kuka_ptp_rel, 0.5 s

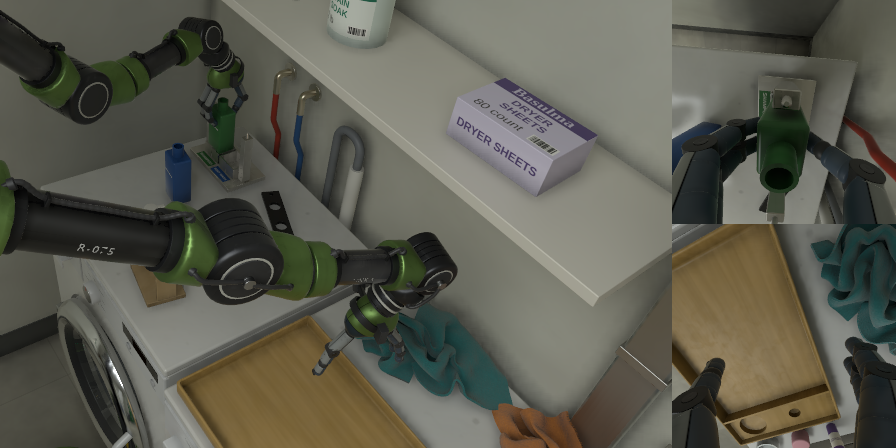R joints -5 55 20 3 -115 5, 662 -165 138, 0 0 -100, 100 0 0, 126, tips 0 -75 146, 12 74 147, -12 74 147. L joints 37 33 61 15 -58 156, 611 589 132, -2 -1 -100, 96 29 -2, 37, tips 0 26 144, 12 -29 146, -12 -29 146. Torso joints 776. Base. Camera 233 -753 1086, 36 65 -67, 92 -35 15

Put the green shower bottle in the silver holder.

R: PTP_REL {A1 0.00, A2 0.03, A3 -0.08, A4 0.00, A5 0.04, A6 0.00}
L: PTP_REL {A1 0.04, A2 0.41, A3 -2.73, A4 0.44, A5 2.22, A6 -0.79}
L: GRIP(22.7)
